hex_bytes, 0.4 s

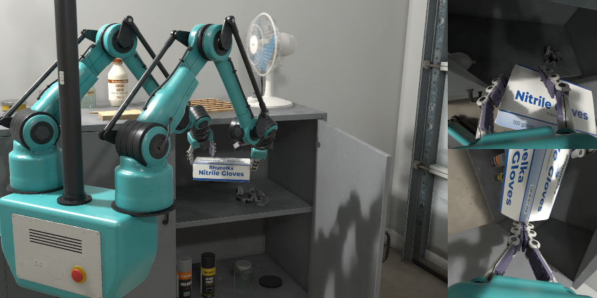R 119 518 1903, -9 73 68, 5 -68 73, 0. L -76 503 1982, 2 72 69, 87 -36 35, 71. Camera 777, 0 23 97, 100 -2 0

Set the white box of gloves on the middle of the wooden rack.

7E894D38A7FC81A7F3FF58BE9453938218127E9686
